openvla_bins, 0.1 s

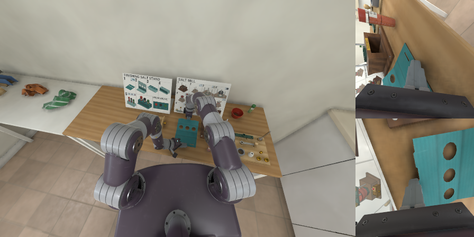R 93 1 998, 0 61 80, -19 78 -59, 0. L 54 199 881, 78 19 60, -57 60 56, 0. Base. Camera 853, 0 -57 -82

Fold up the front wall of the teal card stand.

128 129 124 128 128 128 1 128 128 128 128 128 128 1 128 128 128
